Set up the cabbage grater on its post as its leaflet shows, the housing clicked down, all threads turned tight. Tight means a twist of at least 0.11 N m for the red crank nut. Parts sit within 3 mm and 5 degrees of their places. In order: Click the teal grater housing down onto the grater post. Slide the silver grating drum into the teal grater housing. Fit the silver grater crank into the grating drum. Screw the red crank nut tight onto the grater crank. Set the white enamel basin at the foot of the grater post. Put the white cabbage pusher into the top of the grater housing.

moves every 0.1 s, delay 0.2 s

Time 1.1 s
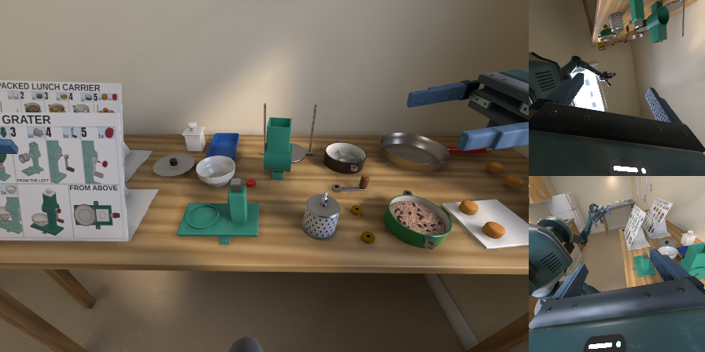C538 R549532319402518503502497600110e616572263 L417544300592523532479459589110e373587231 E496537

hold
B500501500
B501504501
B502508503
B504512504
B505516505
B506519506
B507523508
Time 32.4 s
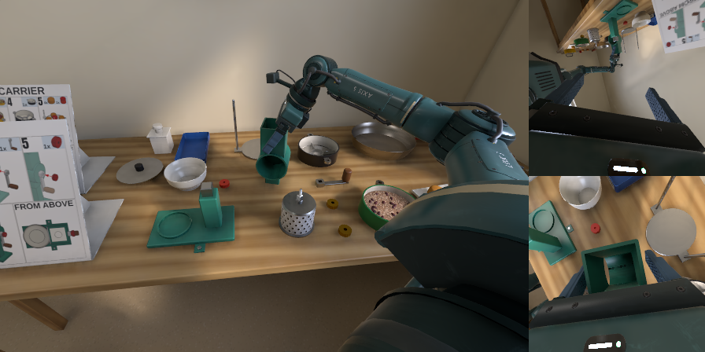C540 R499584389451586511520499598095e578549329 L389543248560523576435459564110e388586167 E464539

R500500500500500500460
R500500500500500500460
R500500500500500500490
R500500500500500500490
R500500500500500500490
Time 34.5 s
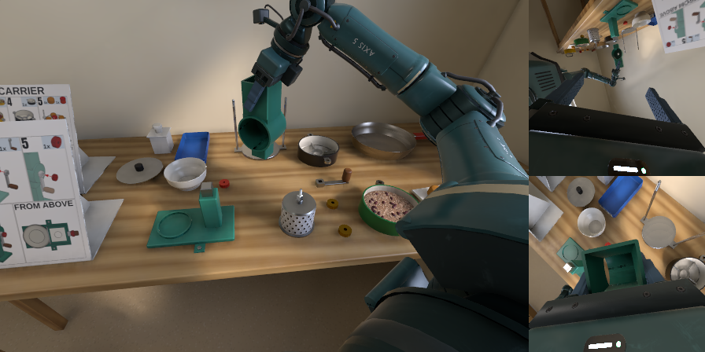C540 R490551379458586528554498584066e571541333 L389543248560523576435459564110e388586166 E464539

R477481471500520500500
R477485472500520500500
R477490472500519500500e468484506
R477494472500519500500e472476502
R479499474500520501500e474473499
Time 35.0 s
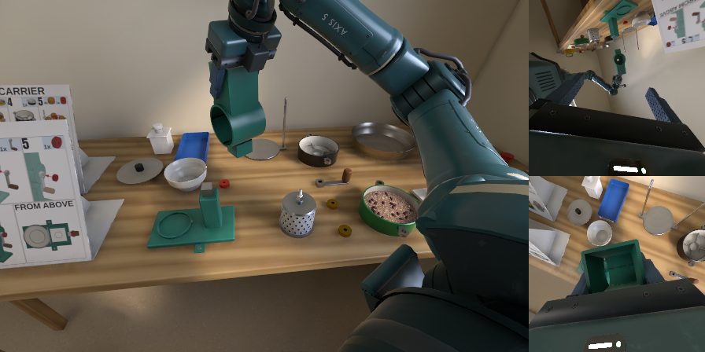C540 R478540366469586541578498562066e557533338 L389544248560523576435459564110e389586166 E464539

R482504476500520501500e475473497
R484511478499519500500e477476496
R487516481499519500500e478478495
R490515486500516500500e482482495
R494511490500511500500e488485495
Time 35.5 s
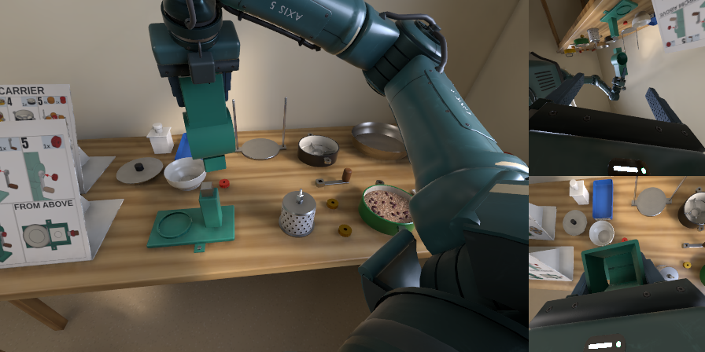C540 R466541351487586550596499527066e543520338 L389543248560523576435459564110e388586166 E464539

R497506494500506500500
hold
hold
hold
R501502501e502498499
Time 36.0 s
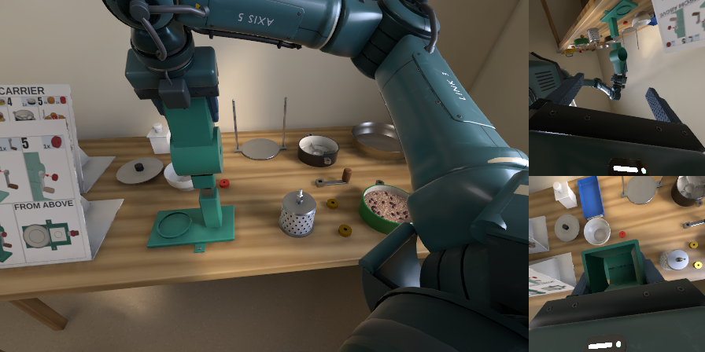C540 R463546347496585552600499510066e537514336 L389543248560523576435459564110e388586166 E464539

R501505501501500500500e504497499
R501508501e504497499
R500510500e502497499
R500511500
R500511500
R500509500
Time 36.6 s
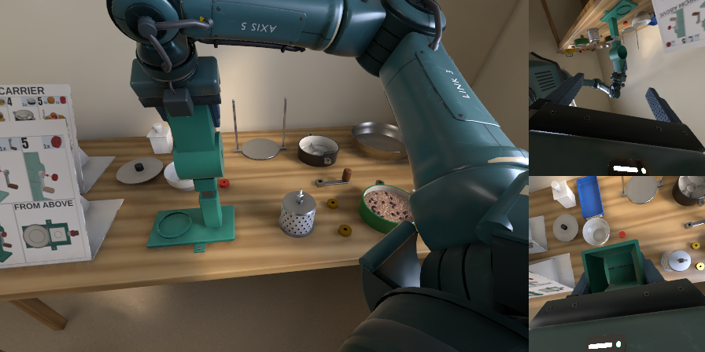C540 R463549347496585553600499510066e539513336 L389543248560523576435459564110e388586166 E464539

R500506500
hold
hold
hold
R500501500
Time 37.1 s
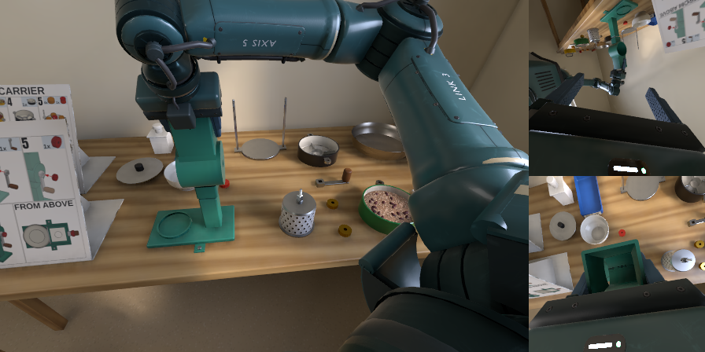C540 R463554347496585553600499510066e539515336 L389543248560523576435459564110e388586166 E464539

R500505501
R500509502
R501511503
R500516504
R500521505
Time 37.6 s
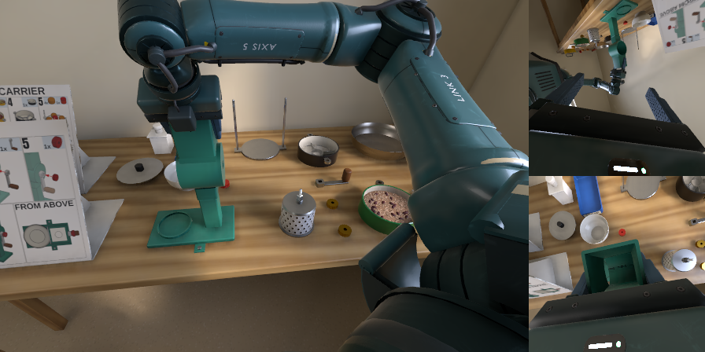C539 R463555348495585552599499510066e539515337 L389543249560523576435459564110e388586167 E464539

hold
hold
R501513503
R501506502
R501501501
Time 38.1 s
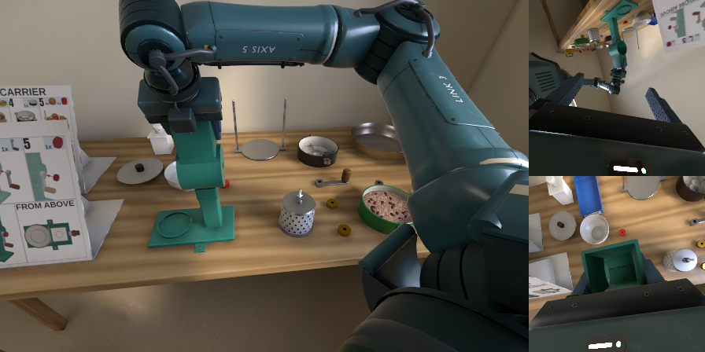C539 R463555348495585553600499510066e538516338 L389544249560522576435459564110e388587167 E464539

R501497500
hold
hold
hold
hold
hold
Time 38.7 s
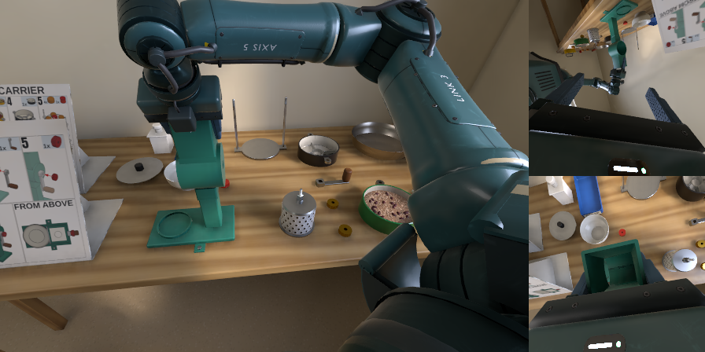C540 R463555347495585553600499510066e539516337 L389543248560523576435459564110e388586166 E464539

R501499500499500500519
R501500500
hold
hold
hold
hold
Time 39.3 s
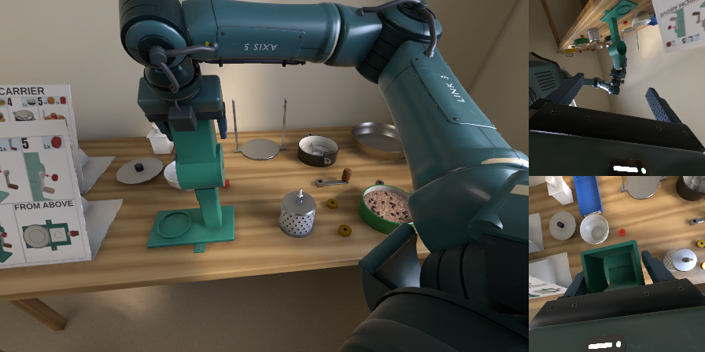C540 R463555347495585552600500510085e539516337 L389543248560523576435459564110e388586167 E464539

R500495497
R501488493
R501477486e499482493
R503468481500499500500e500472488
R506461480500497499500e506466484
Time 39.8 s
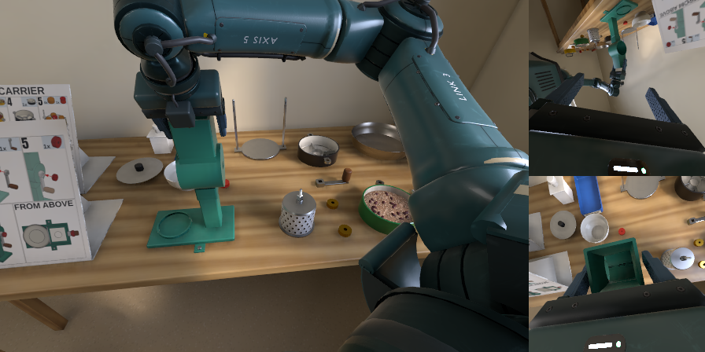C540 R463552345495585552600500510085e539515336 L389543248560523576435459564110e388586166 E464539

R510458483500493499525e513470483
R515460491500488500500e523482488
R521465498499484500500
R526476503498482499500
R529486504499481499500
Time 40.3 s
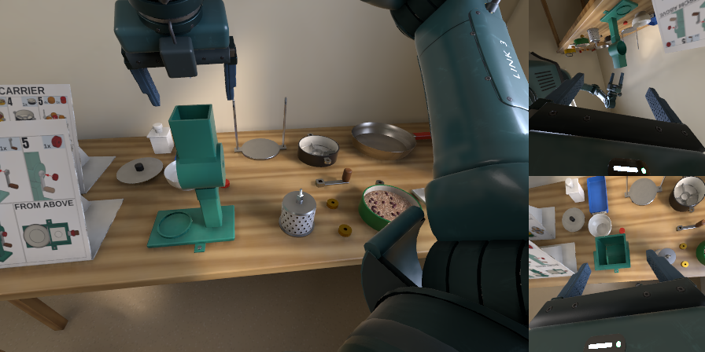C540 R469531337489585551597499523103e544501329 L389543248561523576435459564110e388586167 E464539

R532496504499481499500
R535505504499481499500
R537515505499482499500
R538522505499482499500
R537529505499482498500
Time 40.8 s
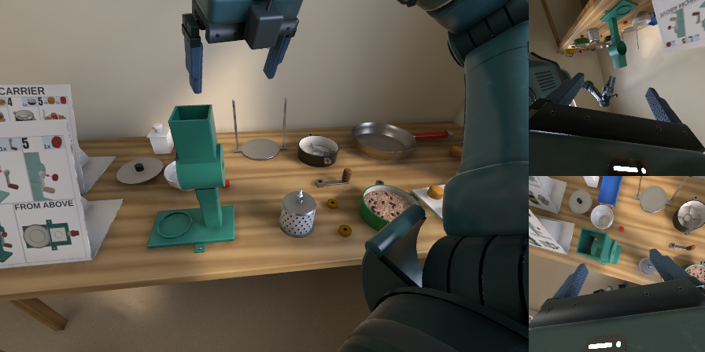C540 R485528339474587542583498555110e565509328 L389543248561523576435459564110e388586167 E464539

R536535504499482498500
R533539504499483499500
R530541503499485499500
R528544503499485499500
R525545503499485499500
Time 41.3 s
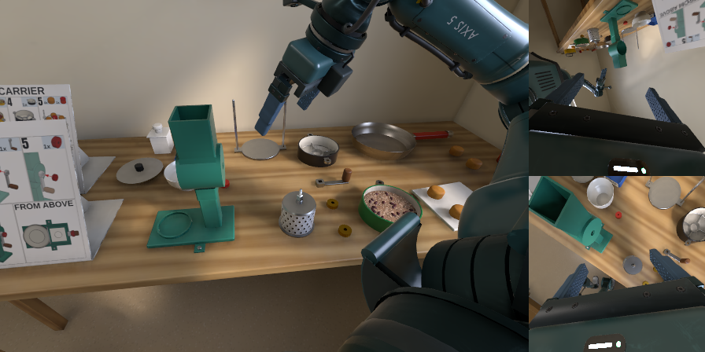C540 R504545341464588531562498579110e589530320 L389543248561523576435459564110e388586166 E464539

R523546503499486499500
R521546502500487499500e520523469
R518548502500487500500
R515547502499487500500
R512540501499490499500
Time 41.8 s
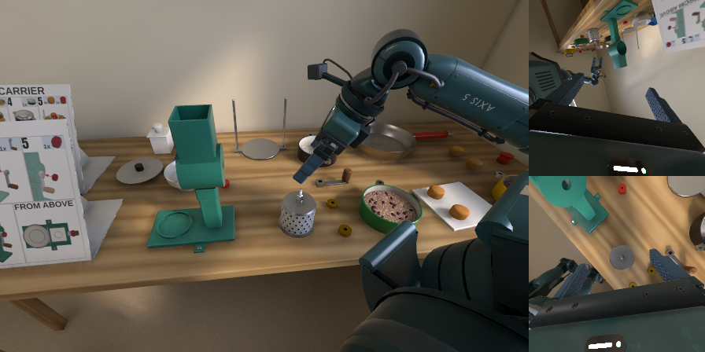C540 R517570343459589519540498592110e604545304 L389543248560523576435459564110e388586167 E464539

R508528501500493499500
R504514500500496500500
R502505500
hold
hold
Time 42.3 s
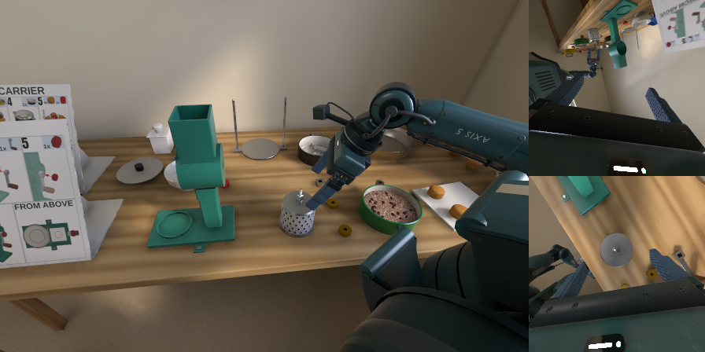C540 R522586343457589512526499597110e608548295 L389543248560523576435459564110e388586166 E464539

hold
hold
R499499500
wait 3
R498505500
R496512500
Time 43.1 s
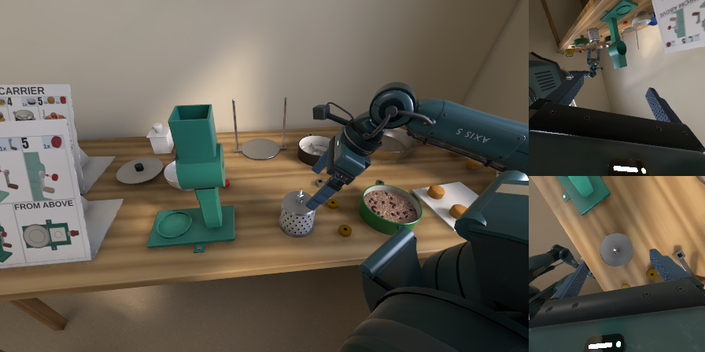C540 R522586343457590512526499597110e608548295 L389543248560523576435459564110e388586167 E464539

R493520501
R490525502
R488527503
R487527504
R488525504
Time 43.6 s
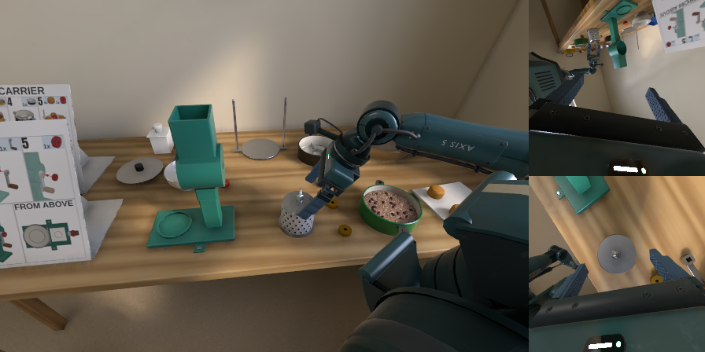C540 R519593344457590512526499597110e607547298 L389543248560523576435459564110e388586167 E464539

R490522503
R493516502
R495510501
R497505500
hold
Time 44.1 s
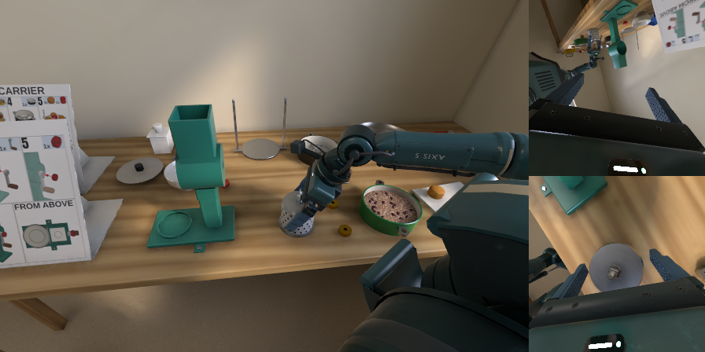C540 R513606345457590512526499597110e603544305 L389543248560523576435459564110e388586166 E464539

hold
R500499500500500500460
R500499500500500500460
R500500500500500500460
R500500500500500500460
R500500500500500500460
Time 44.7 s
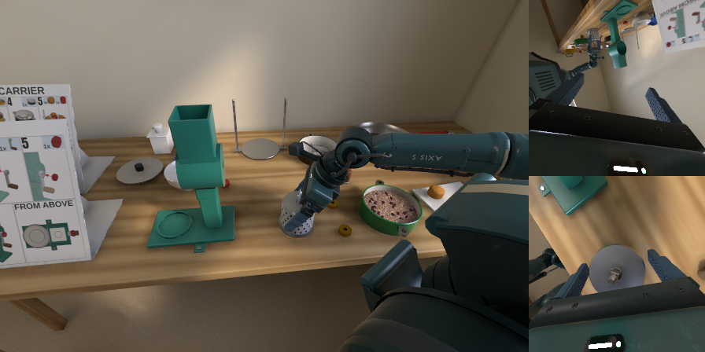C540 R512607346457590513526499597099e602544306 L389543248560523576435459564110e388586167 E464539

R500500500500500500460
R500500500500500500490
R500500500500500500490
R500500500500500500490
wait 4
R500494500 L500499503501499502460
R500486499 L500498507501499505460
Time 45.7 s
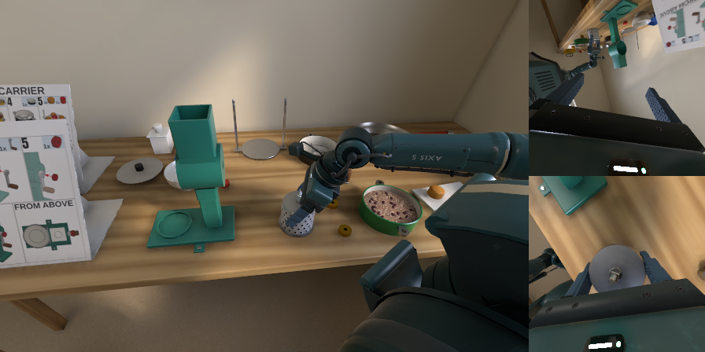C540 R512607346457590513526499597079e602544306 L389543248560523576435459564110e388586167 E464539

R500471498500500501500 L501497511502498508460
R499459494498500502500e503505493 L501497514503497510460
R494456483494501506500 L501496517504497511460
R488461472490502511500 L500494519504497511460
R482467466487502513500 L501494521503497511500
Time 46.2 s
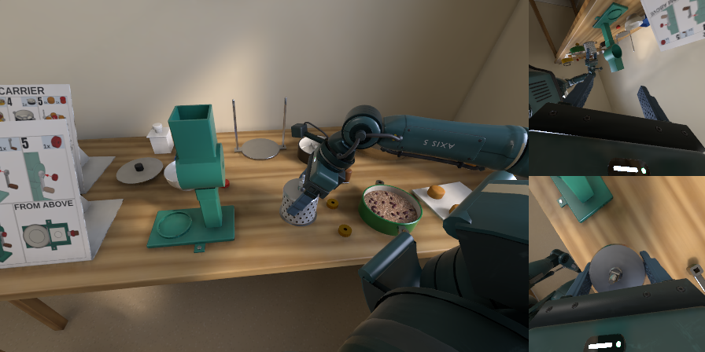C540 R512596344456589512526500597078e604545303 L390542253556526579438451561079e386584168 E464539

R476469465487501514500 L501494522503497511500
R469469466487501515500 L501493524503497510500
R465468466486502514500 L501493524504497510500
R462468468486502514500 L501493524504497511500
R460468470487502514500 L501493524504497511500
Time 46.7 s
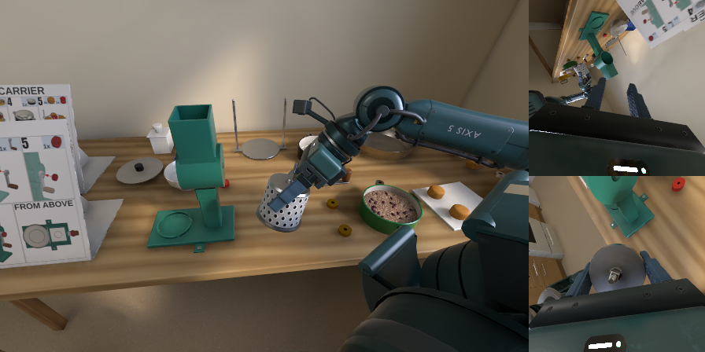C540 R499576326435575494526529592078e605546301 L390539266545532584447434553039e381578170 E464539

R459469473488502513500 L501492524503497511500
R457470475488502513500 L501492523503497511500
R455471477488502513500 L501493522504497510500
R454471479488502513500e471480529 L501494521504497510500
R453472481488502513500e466476529 L500494518504497511500
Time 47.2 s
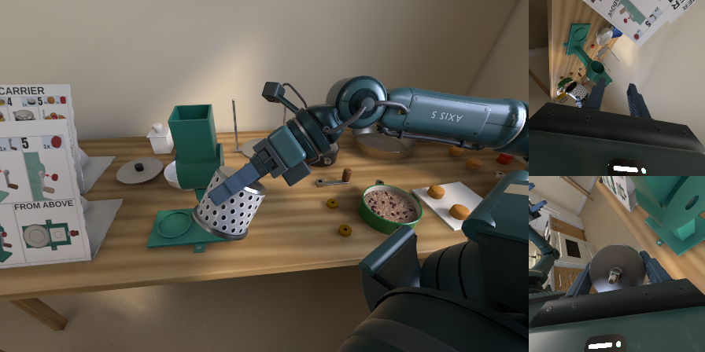C540 R477559311418555482519555581078e598540312 L391535278533534588459421546039e375569176 E464539

R452473484489502513500 L500494516504497511500
R456477487490502511500 L501497511502497508500
R461480490491502510500 L501498507501498505500
R465482492492502510500 L500498504501499503500
R471486494493501508500
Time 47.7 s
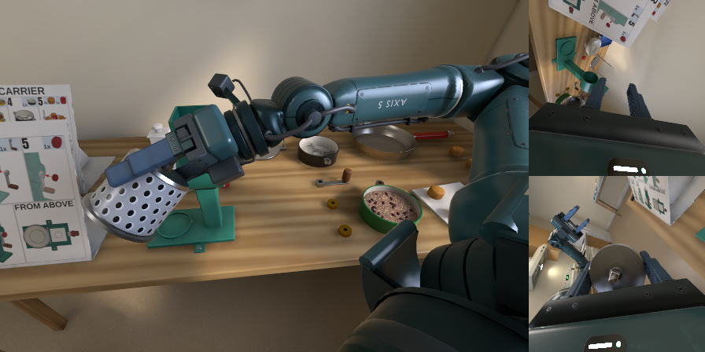C540 R453546302408532476507573568078e580529327 L392533286523534591471413540039e372567182 E464539

R476490495494500506500e476510514 L499500501
R479491497495501506500e478526515
R479490498495502506500e478529514
R474489498493501507500
R465486499491501510500
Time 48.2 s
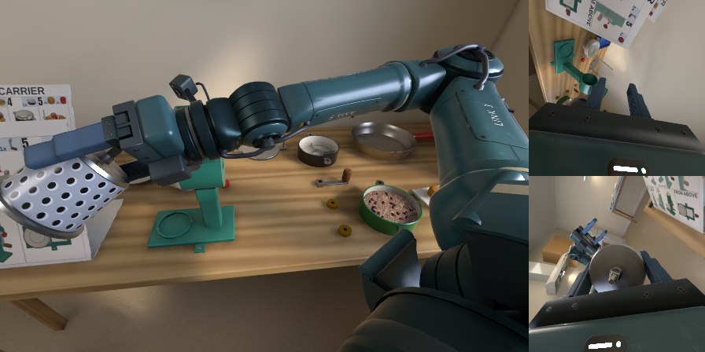C540 R439539299405517475498580560078e564528335 L391532287522534592473412539039e372566184 E464539

R458485501489502512500 L500500500
R455485505487503514500
R457487507487503514500e448569491
R467492508490502512500e459558485
R477495507493502509500e472542485
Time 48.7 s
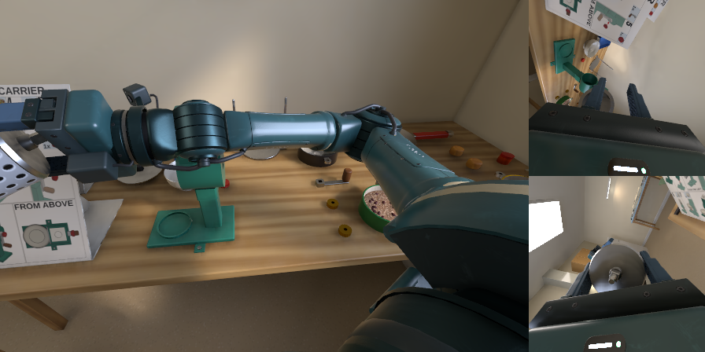C540 R418532300403493477483588544078e542552340 L391532287522534592473412539039e372566184 E464539

R489497504496501505500e485521491
R497499501e495507497
hold
hold
hold
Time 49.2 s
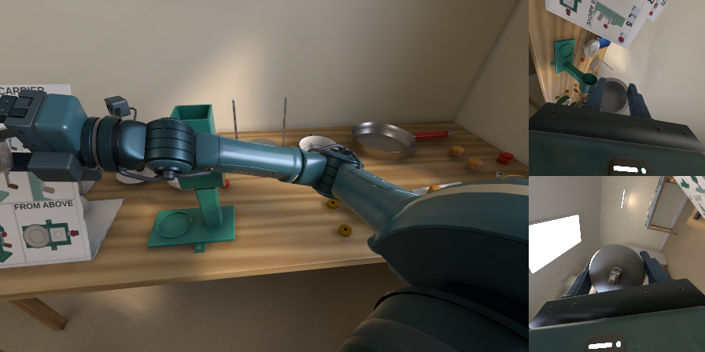C540 R410531302404481480474590536078e529570335 L391532287522534592473412539039e372566184 E464539

hold
hold
R500500499
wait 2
L501500500
L506500502499499499500
L511500505497499498500
L518500509495498497500
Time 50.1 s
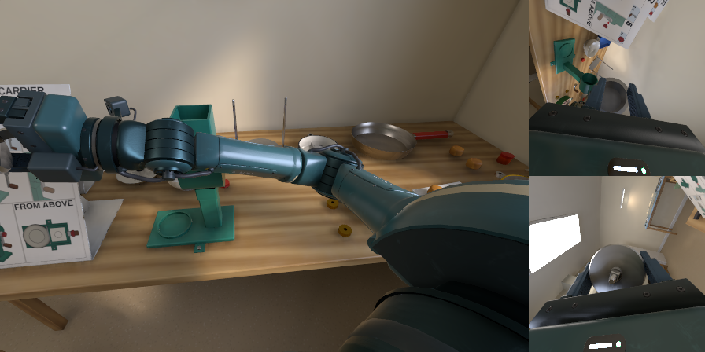C540 R410531302404481480474590536078e529570335 L392532287522534592472412539039e372566184 E464539

L523500511495498496500
L523500512497499497500
L520500513499499498500
L515500511
L510499508500500500510
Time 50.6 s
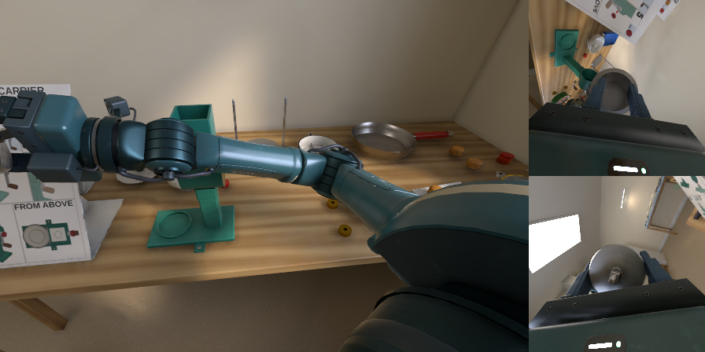C540 R410531302404481480474590536078e529570335 L402532293521539590467417544039e370564193 E464539

L505499504
L502500501
hold
hold
hold
R500500499
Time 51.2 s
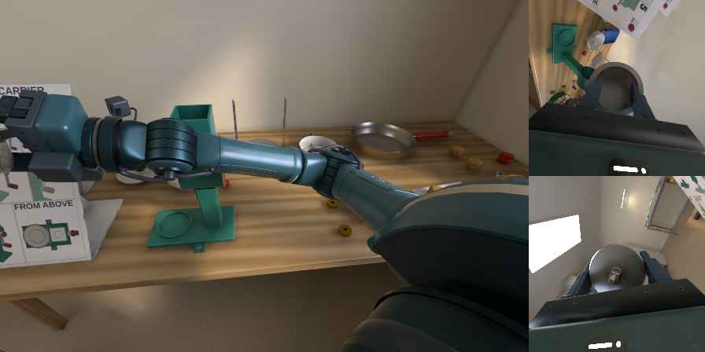C540 R410531302404481480474590536078e529570335 L406532295521539590466417544047e370564199 E464539

R501500499500500500524
Re499506497
hold
hold
hold
hold
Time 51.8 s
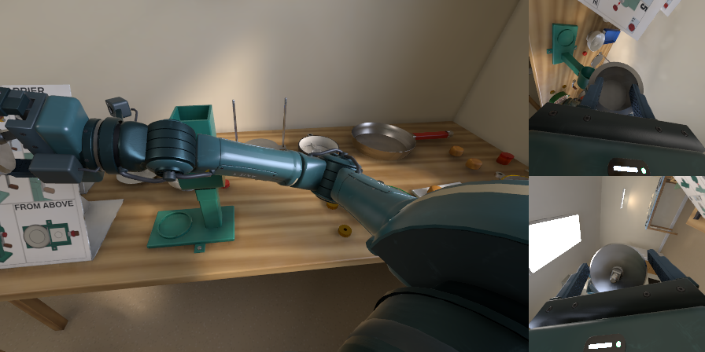C540 R410531302404481480474590536102e529572334 L406532295521539590466417544047e370564199 E464539

R506502502
R514503502500500499500
R527504499502499497500
R537505493505497495460e542472511
R545506487509495491460e552450513
R546506485511493489460
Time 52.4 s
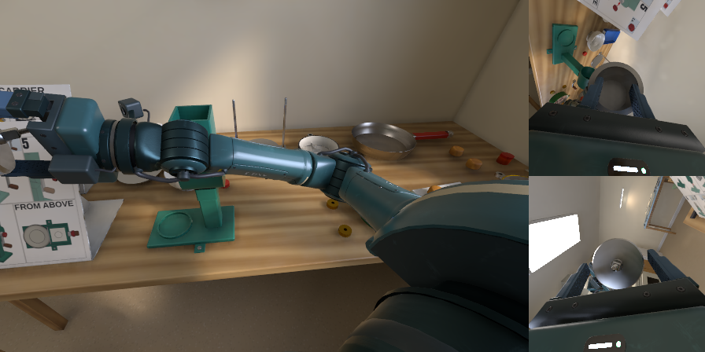C540 R416532302404483479476590537102e536571335 L406532295521539590466417544047e370564199 E464539

R538505489509494490460
R526505495506496493467e534457497
R519505497505497495500e524467494 Le500501500
R518504497505497495500e522468492
R519503498505498495500e522476491
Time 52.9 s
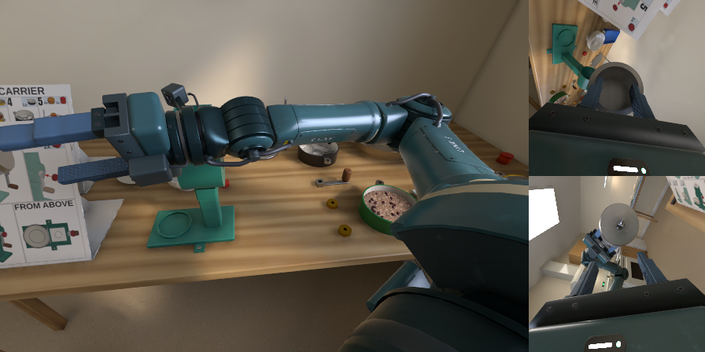C540 R437535297405501470486586548065e560545338 L406532295521539590466417544047e370564199 E464539

R525506499506497494500e525500489
R535511500508495491500e532513485
R544514501510493489500
R549515505511493488500
R551518509511492488500
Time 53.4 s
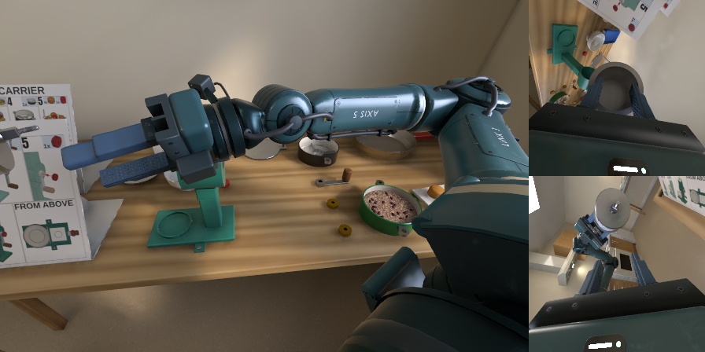C540 R450538296407516466493582557050e574539332 L406532295521539590466417544047e370564199 E464539

R550520513511492488500
R550521517512492488500
R549521520512493488500
R547522524511493488500
R545523527511493488500
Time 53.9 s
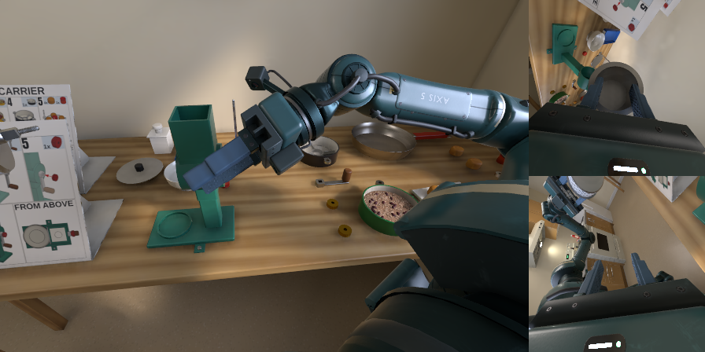C540 R474547301417539460500571570050e595540316 L406532295521539590466417544047e370564199 E464539

R544524529511493488500
R543525531511494488500
R541526534512494488500
R539526536512494487500e503501497
R538526538511494487500e499503502
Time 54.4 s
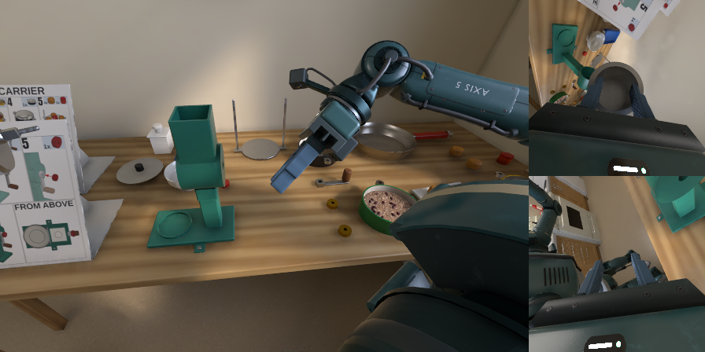C540 R501559315435565462504554584050e603539304 L406532295521539590466417544047e370564199 E464539

R536526541511494488500
R533527543512493488500
R530527544512493487500
R528527545512494487500
R525527547512494487500
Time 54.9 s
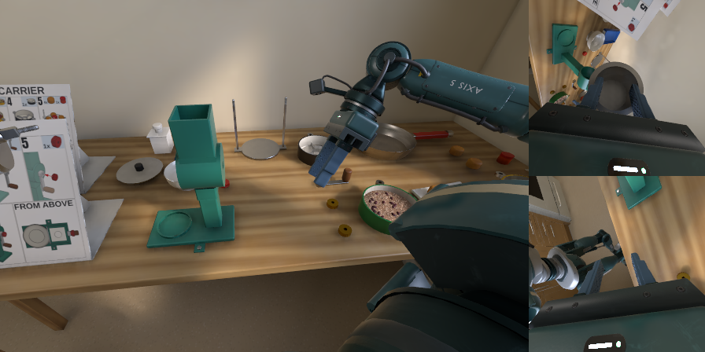C540 R521573334455584470503535594050e603539304 L406532295521539590466417544047e370564199 E464539

R522527549512494487500
R518527551513494487500
R514527553513494487500
R509525554513493487500
R505523551512494488500
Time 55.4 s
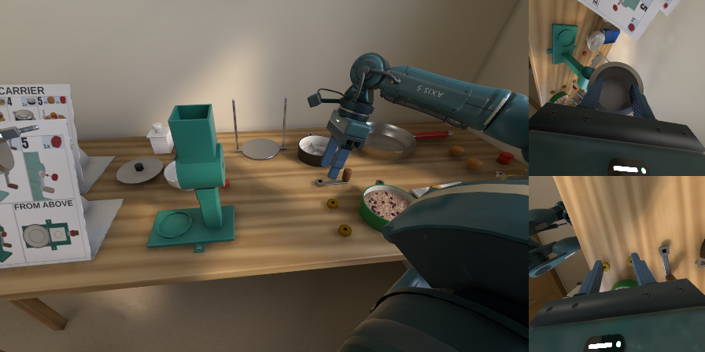C540 R533585356476595482498518598050e597541312 L406532295521539590466417544047e370564199 E464539

R502519541510495490500e479505520
R500513530508497493500e485501513
R499506516505499496500
hold
hold
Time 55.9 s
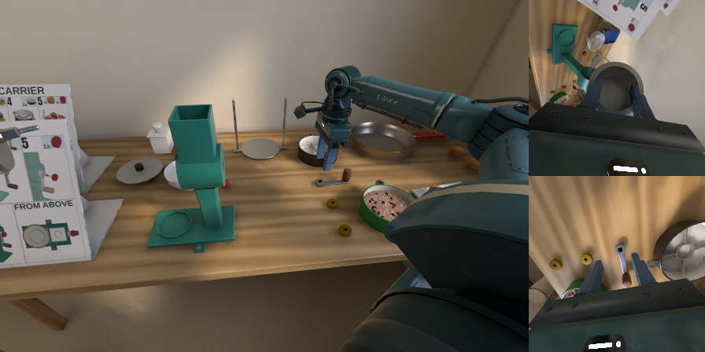C540 R537597381497600500488500599050e587544323 L406532295521539590466417544047e370564199 E464539

R502506499501500500500
R504514498
R504525498
R502532498500499500500
R501533499
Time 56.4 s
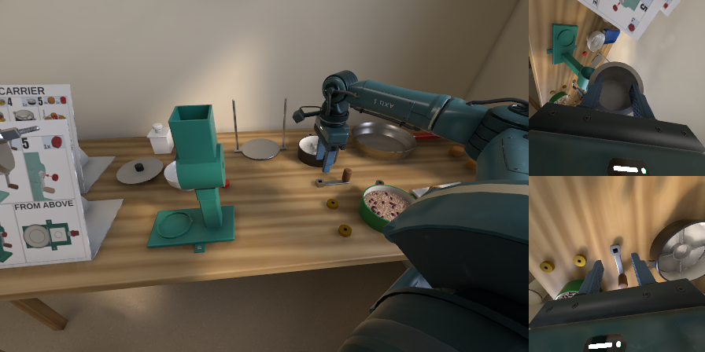C540 R538600381499600502488498599050e587545323 L406532295521539590466417544047e370564199 E464539

R500530500
R500522501
R500514500
R500506500
hold
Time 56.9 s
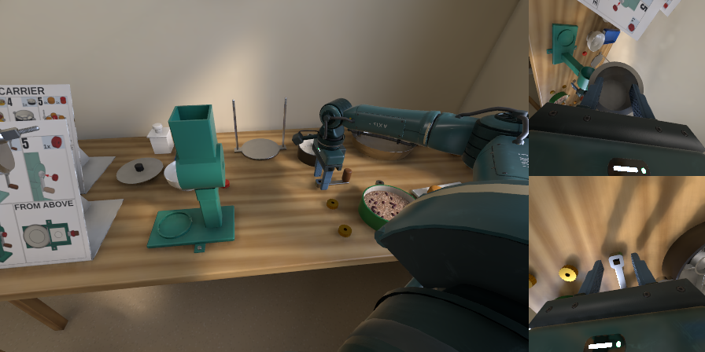C540 R538615381499600502487498599050e587548323 L406532295521539590466417544047e370564199 E464539

R500500500
R500500500500500500460
R500500500500500500460
R500500500500500500460
R500500500500500500462
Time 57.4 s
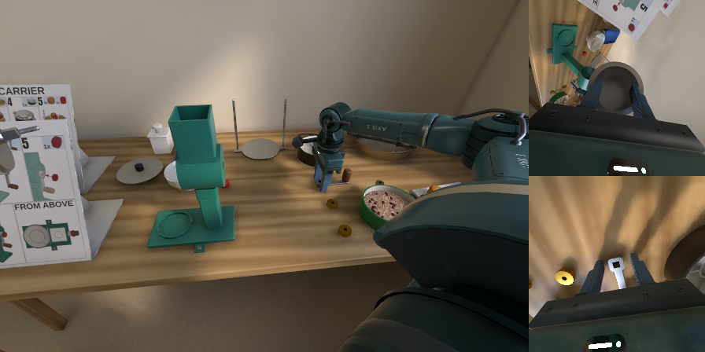C540 R538617381499600502487498599043e587548323 L406532295521539590466417544047e370564199 E464539

hold
hold
hold
hold
R500494500 L502504505500503500500
R500487500 L504509511501505500500
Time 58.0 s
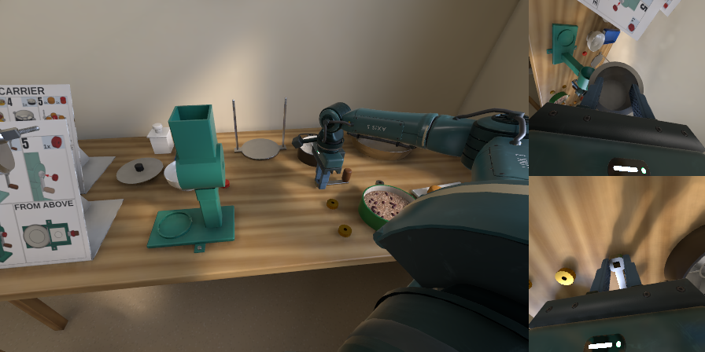C540 R538617381499600502487498599023e586548323 L406532295521539590466417544047e370564199 E464539

R500473500 L505515518502508500500
R499461498500500501500 L507520523502509501500
R495456496499500506500 L508522525502509501500
R490461493498500512500 L508522525502509500500
R486471490498500516500 L507522525501508500500
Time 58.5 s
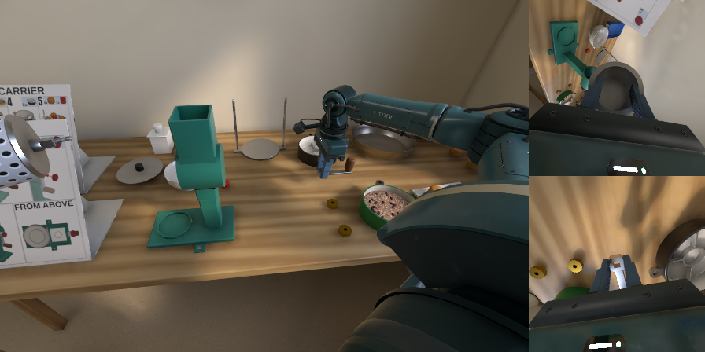C540 R538604381497600502487498599023e588546322 L408540304531538587473416546047e372569203 E464539

R482478488498500518500 L507522525501508500500
R480482486497500518500 L508522525502507501500
R480482486497500518500 L508522525502507500500
R478483485498500519500 L507521525501507500500
R477483484498500519500 L507521525501507500500
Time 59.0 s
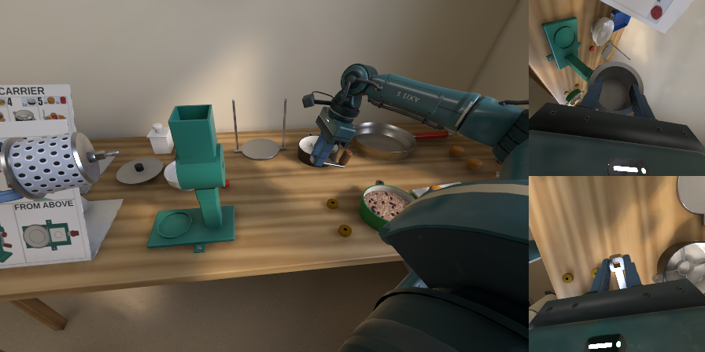C540 R530592376470595499488498599023e593543317 L412550316543536583480414548047e376576212 E464539

R477484483497500518500 L507521525502507501500
R476484482497500518500 L508522525502508501500
R476484482497500519500 L507522525502508500500
R476485482497500519500 L508521524502509500500
R476486482498500519500 L511519522502509500500
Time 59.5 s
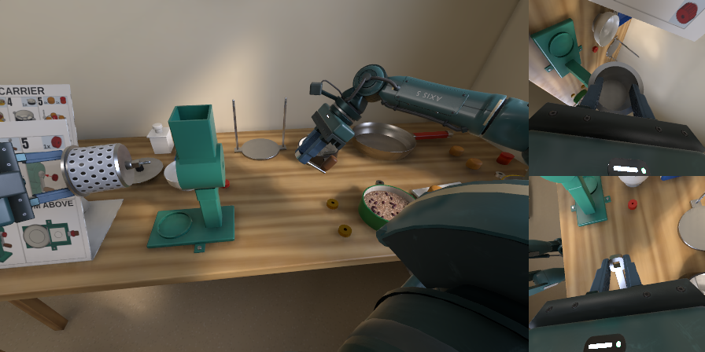C540 R516582366437578495489498599023e598541311 L416563331554535576488413548047e382581222 E464539

R476487482498500518500 L514515519502508501500
R477488482497500518500 L517510512501505501500
R478489483497500519500 L519504506500502500500
R479490483498500519500 L520500503
R480491484498500518500 L521500502
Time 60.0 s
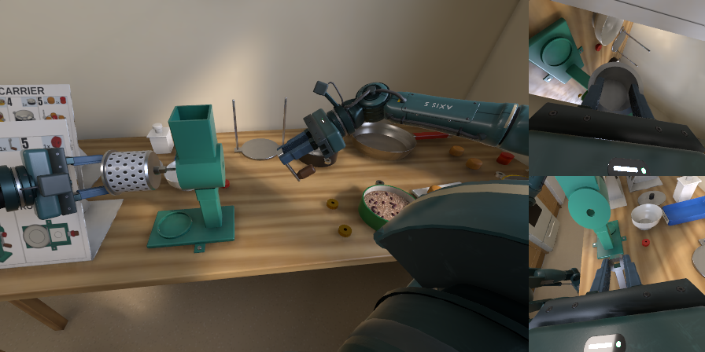C540 R503575357415552492489498599023e602539307 L423572341564534569496412547045e389583233 E464539

R482493486497500518500 L516499501
R483495487497500519500 L511500501
R484497488497500519500 L506500500
R486498490498500518500
R490499493498500514500 L500499500
